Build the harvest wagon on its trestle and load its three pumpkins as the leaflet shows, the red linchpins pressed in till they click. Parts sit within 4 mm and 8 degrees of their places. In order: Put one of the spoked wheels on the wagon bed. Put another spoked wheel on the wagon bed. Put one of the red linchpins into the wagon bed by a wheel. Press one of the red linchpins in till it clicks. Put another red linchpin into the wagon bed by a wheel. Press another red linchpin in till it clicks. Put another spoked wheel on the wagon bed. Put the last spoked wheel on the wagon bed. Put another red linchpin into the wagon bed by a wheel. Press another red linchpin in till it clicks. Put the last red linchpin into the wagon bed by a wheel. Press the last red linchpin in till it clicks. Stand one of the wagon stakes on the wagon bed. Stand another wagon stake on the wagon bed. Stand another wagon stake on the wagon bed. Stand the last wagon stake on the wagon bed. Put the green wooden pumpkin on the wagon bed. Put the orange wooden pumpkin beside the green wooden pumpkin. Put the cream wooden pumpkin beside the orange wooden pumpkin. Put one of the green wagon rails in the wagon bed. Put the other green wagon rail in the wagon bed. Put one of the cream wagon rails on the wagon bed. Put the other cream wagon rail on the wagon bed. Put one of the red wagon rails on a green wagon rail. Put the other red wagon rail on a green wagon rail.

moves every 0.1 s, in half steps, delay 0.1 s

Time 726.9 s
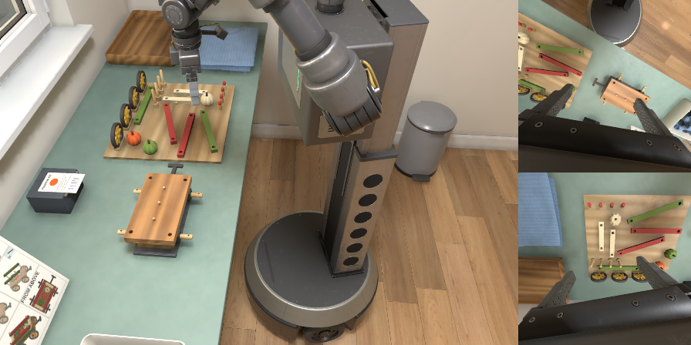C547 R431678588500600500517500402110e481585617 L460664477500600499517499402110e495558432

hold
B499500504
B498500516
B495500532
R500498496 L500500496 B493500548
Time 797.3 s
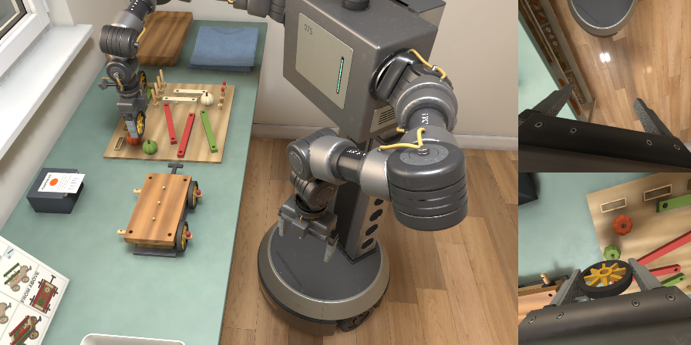C547 R409718502500600500507500600083e428625556 L530709388500600500581500442110e562610345

R541480381e503486396
R541482381e511476388
R541484379500502500500e517482388
R543490383e523492391
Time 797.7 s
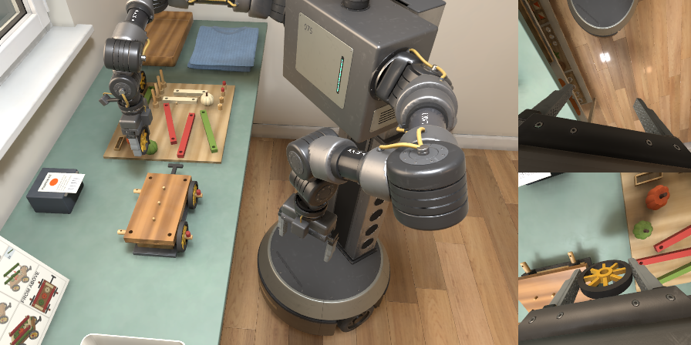C547 R417713477500600500507500600083e429621535 L530709388500600500581500442110e562610345

R541500395
R532510413
R519524446
R507530476
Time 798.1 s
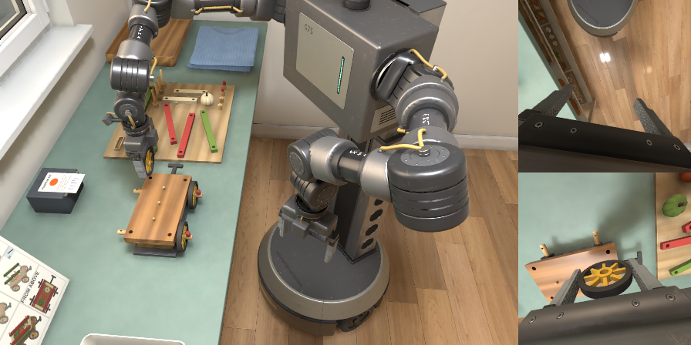C547 R424714456500600501508499600083e434622514 L530709388500600500581500442110e562610345

R500522496
hold
R500500500
hold
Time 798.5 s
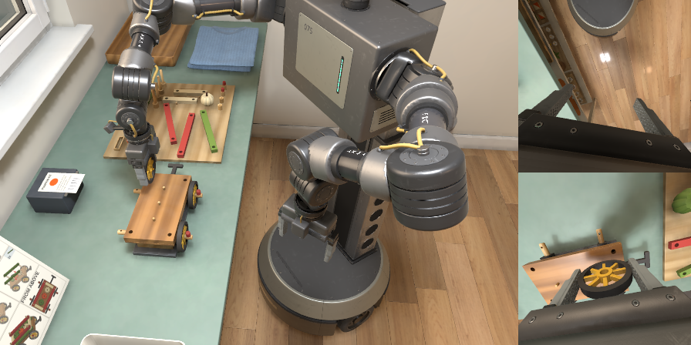C547 R425718455500600500508500600083e434625510 L530709388500600500581500442110e562610345

hold
R484492502
R464490505
R438500506
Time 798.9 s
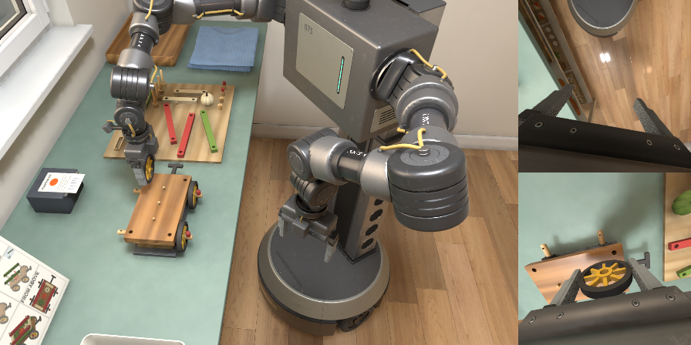C547 R423717455500600500508500600083e434625510 L530709388500600500581500442110e562610345

R422522506
R426558504
R442586505
R468596503
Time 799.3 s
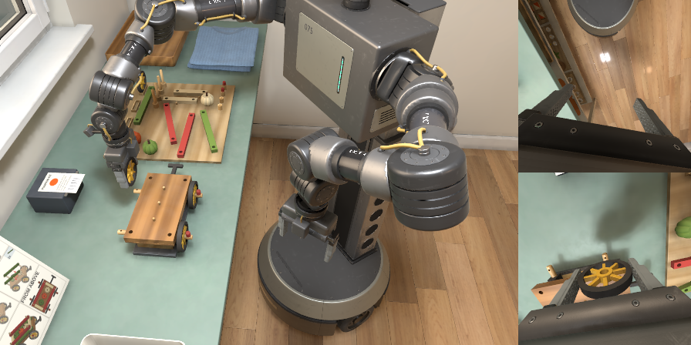C547 R409724456501600501508499600083e435629507 L530709388500600500581500442110e562610345

R486588502
R498572500
R500552500
R500526500
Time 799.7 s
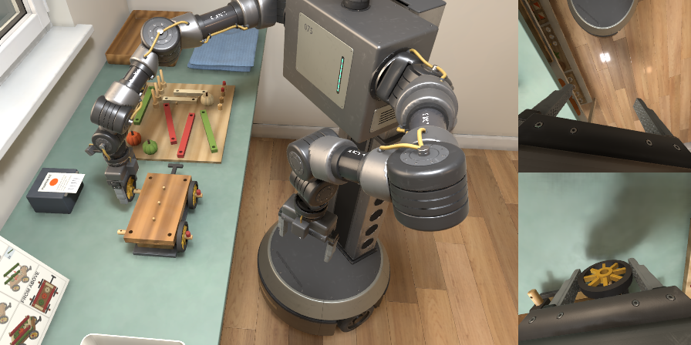C547 R405741457500600500508500600083e438643502 L530709388500600500581500442110e562610345

R500510500
hold
hold
hold
R506498500
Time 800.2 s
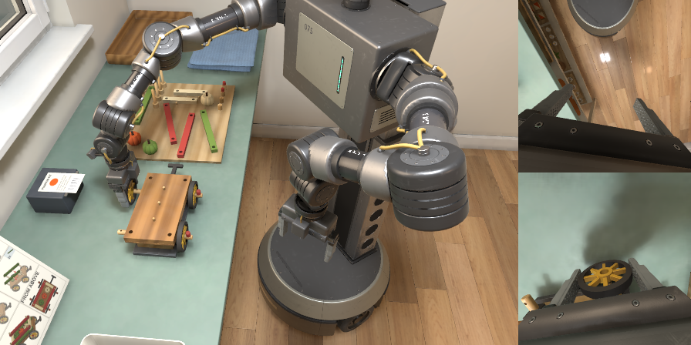C547 R405743456500600500508500600083e439646501 L530709388500600500581500442110e562610345

R512498500498500500500
R514498500
R514498500
R510500500
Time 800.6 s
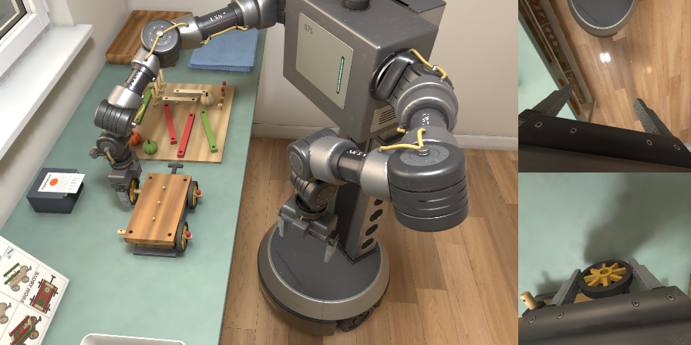C547 R407743456500600499508501600083e438645503 L530709388500600500581500442110e562610345

hold
hold
hold
R514500498
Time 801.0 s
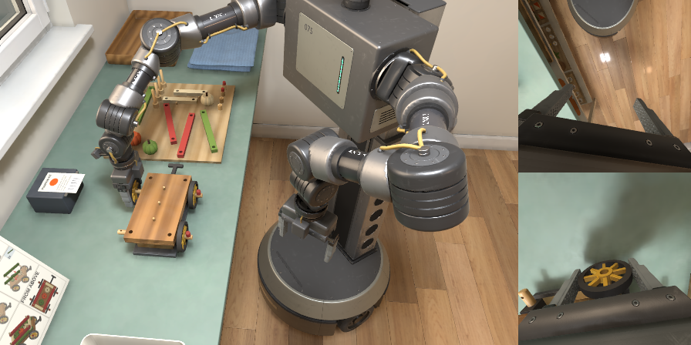C547 R408743456500600499508501600083e437645504 L530709388500600500581500442110e562610345

R526500499
R532498499
R530498499
R520500499
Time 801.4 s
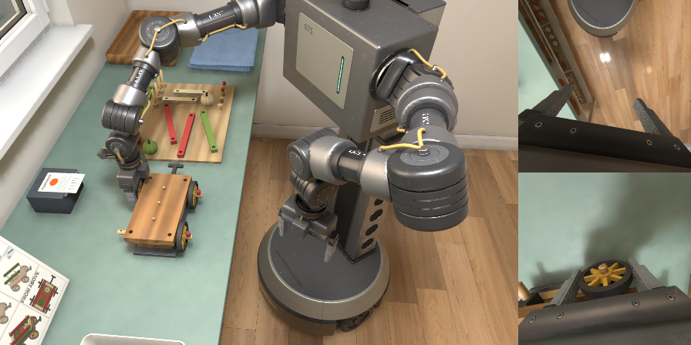C547 R413743456500600499508501600083e436644505 L530709388500600500581500442110e562610345

hold
R500500500
hold
hold
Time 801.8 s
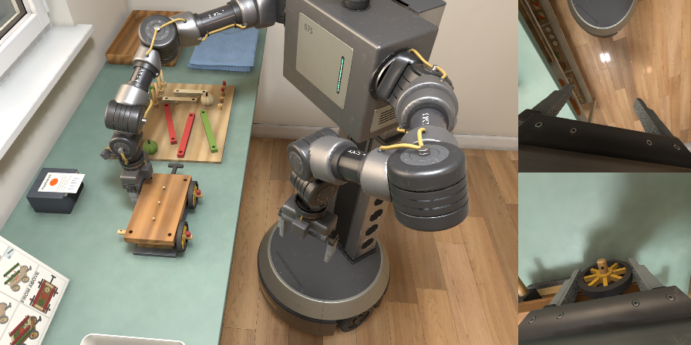C547 R415743456500600499508501600083e436644506 L530709388500600500581500442110e562610345

R500500500500500500513
hold
hold
hold
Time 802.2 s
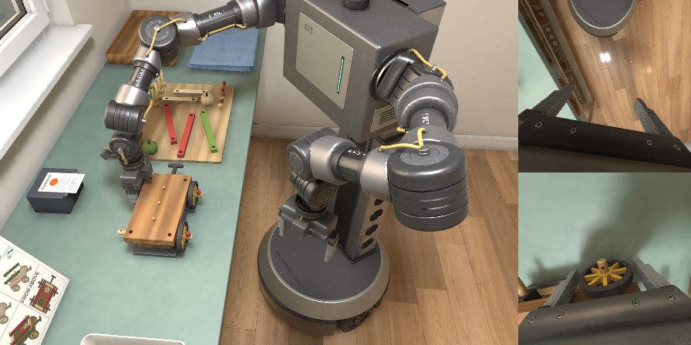C547 R415743456500600499508501600096e436644506 L530709388500600500581500442110e562610345

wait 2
R500476502
R500452502e494458510
R500432502
R500430510
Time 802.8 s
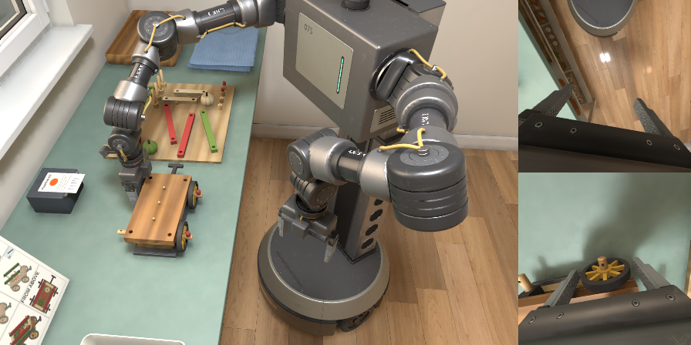C547 R415739456500600499508501600096e435640507 L530709388500600500581500442110e562610345

R493432542
R482438580
R477452607
R473462623
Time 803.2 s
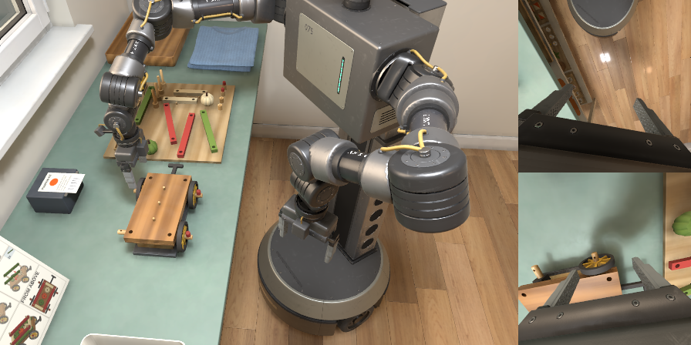C547 R413725464499600499508501600096e432629517 L530710387500600500581500442110e562610345

R473472629
R475478627e491476618
R475484627502498498500e499478612
R473484629e505484608
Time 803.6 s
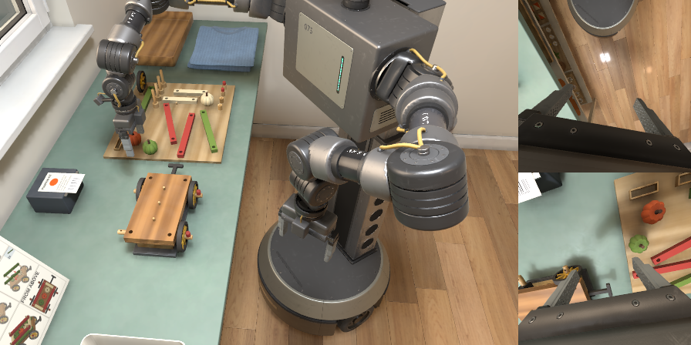C547 R408718489500600499508501600096e428624542 L530709388500600500581500442110e562610345

R473488629e511492606
R471488629500500500500e517492604
R473492631e523492603
R473490631
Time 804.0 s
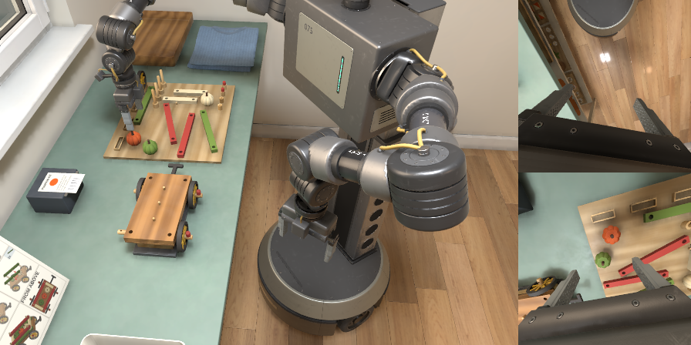C547 R403716516500600499507501600096e430621564 L530709388500600500581500442110e562610345

R475492627
R473494629
R473496631
R473498631
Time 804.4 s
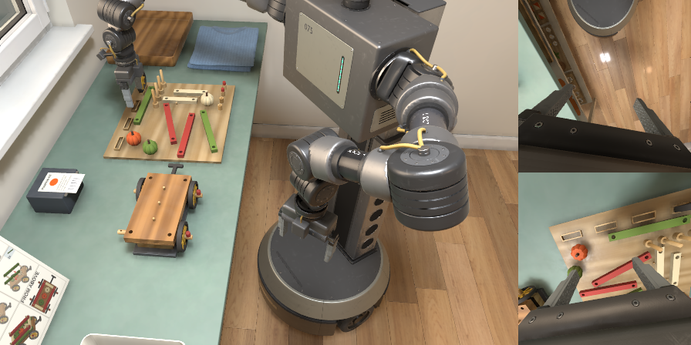C547 R397714543500600499507501600096e436621583 L530709388500600500581500442110e562610345

R473500629
R471504631
R473508629502498500500
R473514627
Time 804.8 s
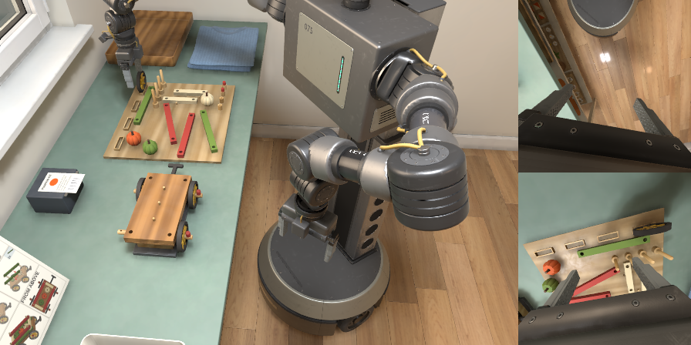C547 R392714570501600499507501600096e442624596 L530709388500600500581500442110e562610345

R475526617e506532514
R477538605
R486548568
R491546530
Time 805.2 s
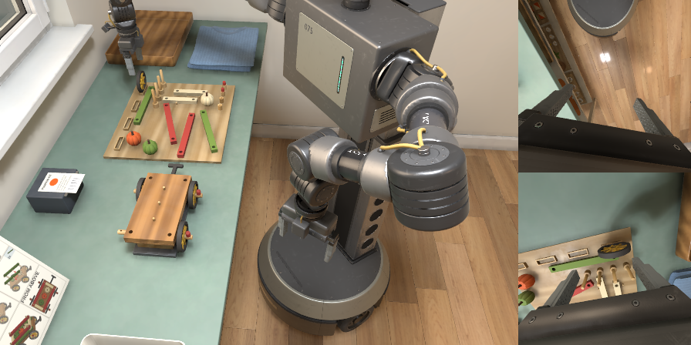C547 R387719594501600499506501600096e444629599 L530709388500600500581500442110e562610345

R498530506
R500510498500500502500
hold
hold
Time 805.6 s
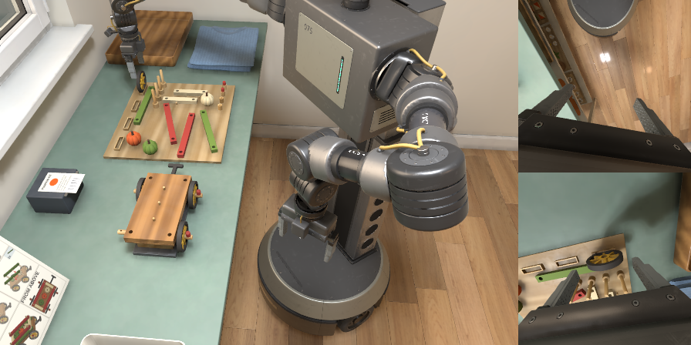C547 R386726598501600500506500600096e443633598 L530709388500600500581500442110e562610345

hold
R498516500
R498530498
R500540500
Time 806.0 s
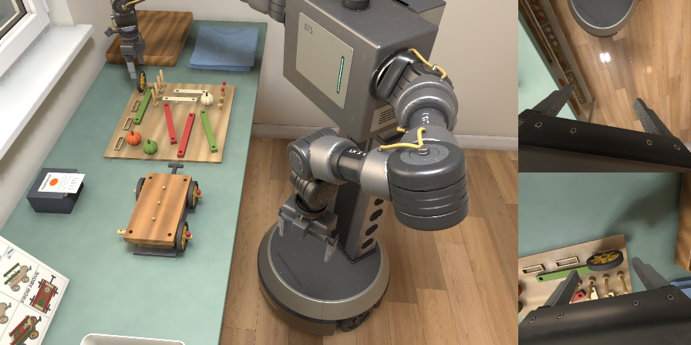C547 R386727598500600499506501600096e443633598 L530709388500600500581500442110e562610345

R500542500
R502544500
R502542500
R500538500
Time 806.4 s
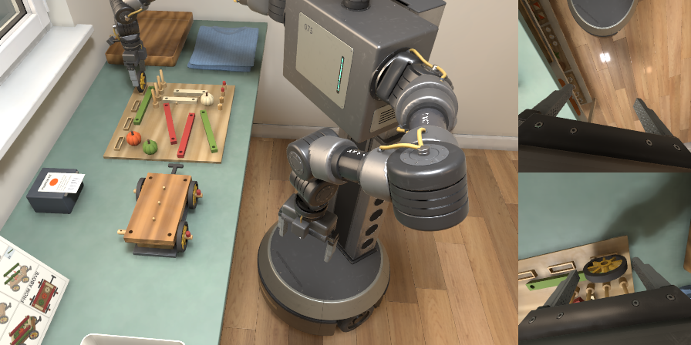C547 R386735598500600500506500600096e442638595 L530709388500600500581500442110e562610345

R498532500
R500520500
hold
hold
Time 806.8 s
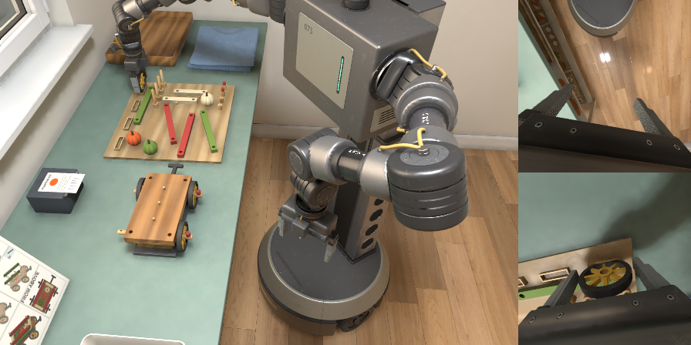C547 R386742598500600500506500600096e441642593 L530709388500600500581500442110e562610345

R500498500502500500460
R500498500502500500460
R500500500500500500460
R500500500500500500460
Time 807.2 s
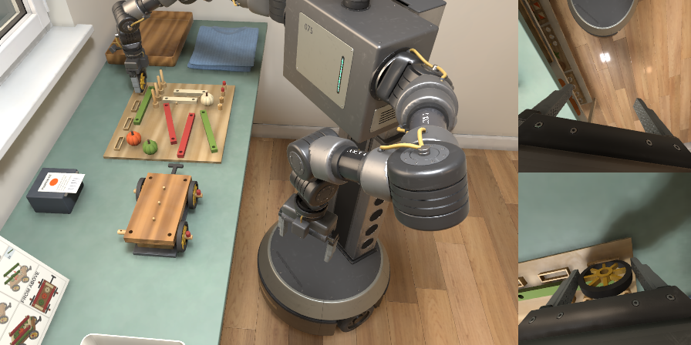C547 R386742598500600500506500600084e441642593 L530709388500600500581500442110e562610345

R500500500500500500490
R500500500500500500490
R500500500500500500490
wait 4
R500480498
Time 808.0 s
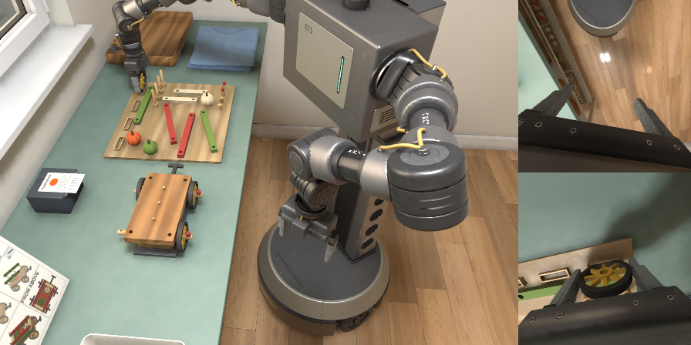C547 R386742598500600500506500600083e441642593 L530709388500600500581500442110e562610345

R500460494500504500500
R505442472500512500500
R509436448500520500500
R512436426500528500500
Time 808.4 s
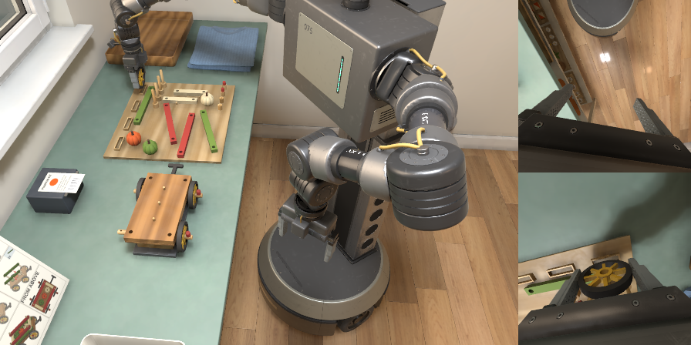C547 R386735596500600500510500600083e442638596 L530709388500600500581500442110e562610345

R512442416500532500500
R512450414500534500500
R510460422498530500500
R508470438498524500500
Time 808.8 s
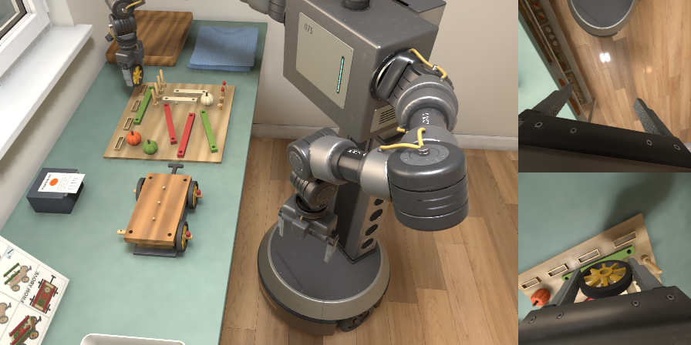C547 R388723580499600501531500595083e443632597 L530709388500600500581500442110e562610345

R507480456498516498500
R505490478500508498500
R500496492
R500500500500500500500
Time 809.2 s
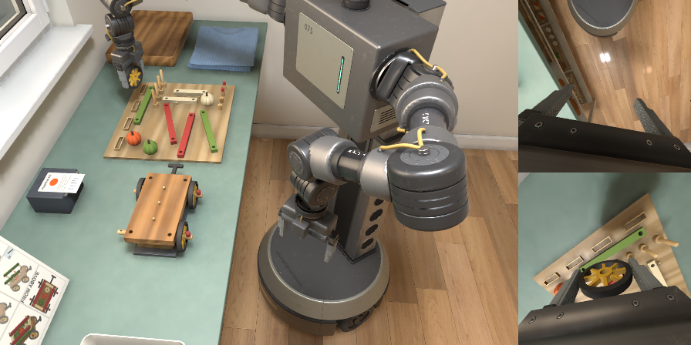C547 R389719570500600500543500591083e441631595 L530709388500600500581500442110e562610345

hold
hold
B500500503
B499500510
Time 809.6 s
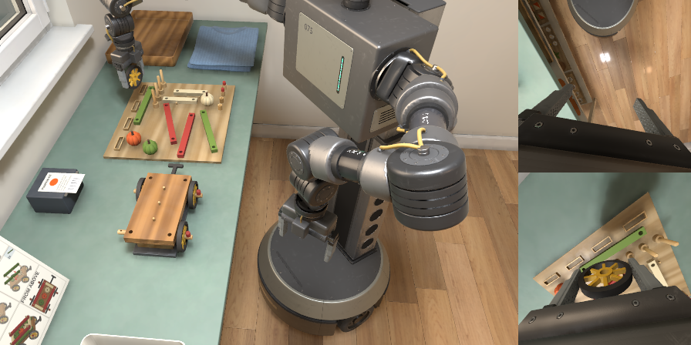C547 R389719570500600500543500590083e441631595 L530709388500600500581500442110e562610345

B497500522
R500498496 B495500534
L504500498 B494500545
R502496496 B493500554
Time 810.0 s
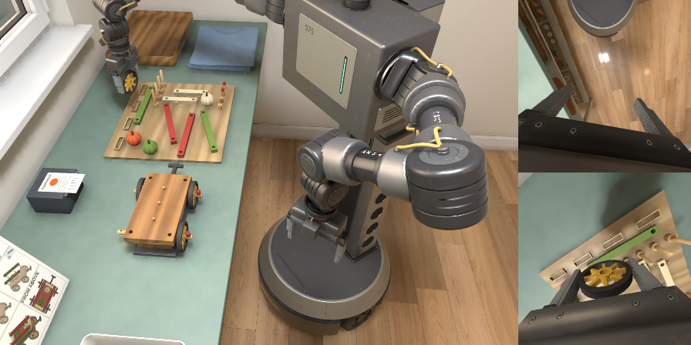C547 R386719560500600500537500593083e437631588 L537709386500600500584500446110e571610346

B492500563
R500498498 L502500500 B491499570
B490499575
R502498498 B489499579
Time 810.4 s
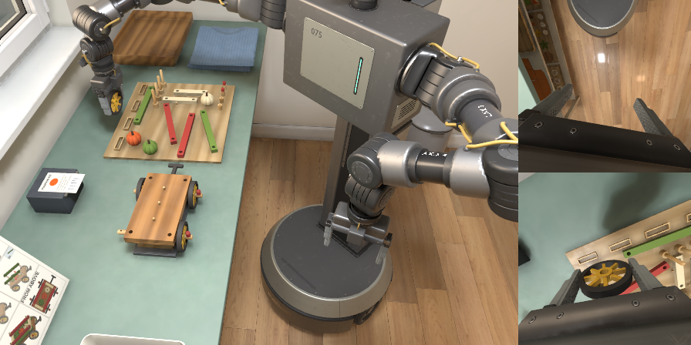C547 R381719528500600500520500598083e426631565 L560709384500600500593500462110e601610350

B490499580
B490499581
B490499579
L500500500 B490499575
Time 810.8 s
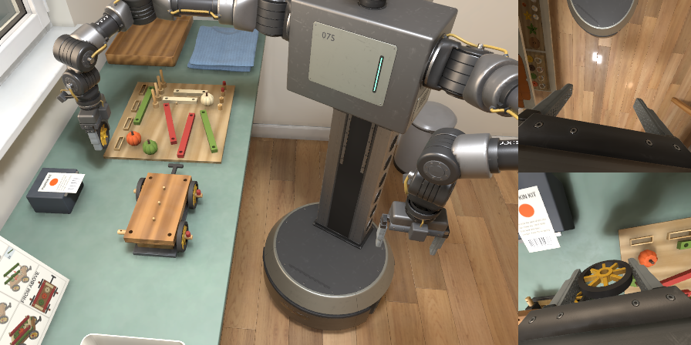C547 R383718486500600500497500600083e418630532 L591709388500600500599500485110e639610364

B491499569
B492499563
B493499555
B494499546
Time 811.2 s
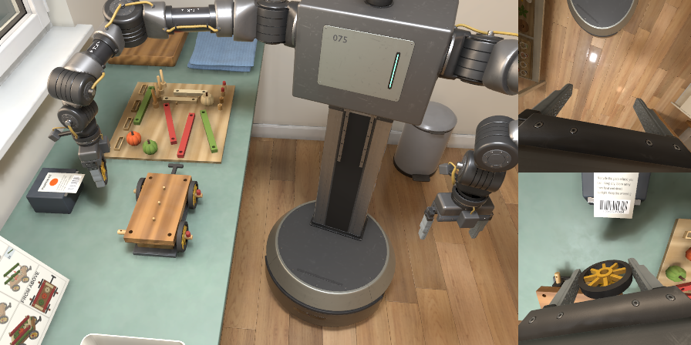C547 R393718450500600500476500597083e417630502 L617709397500600500600500505110e668610384

R498502502 B496500534
L498500500 B498500523
B499500511
R498500504 L496500498
